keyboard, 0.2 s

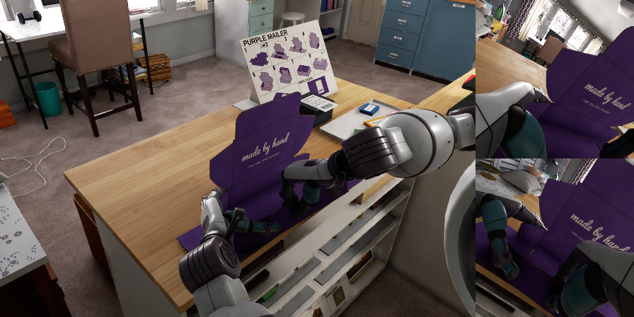R 140 599 658, -5 100 5, -68 -7 73, 0, tips 22 50 152, 30 68 154, 6 67 154. L 24 597 651, 66 42 62, 69 -3 -72, 119, tips 24 26 144, 30 -142 145, 6 -143 146. Base. Camera 652, 0 57 82, 100 0 0

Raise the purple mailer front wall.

R> d1 w1 q1 L> d1 s3 q2 thumb -1 0 -1
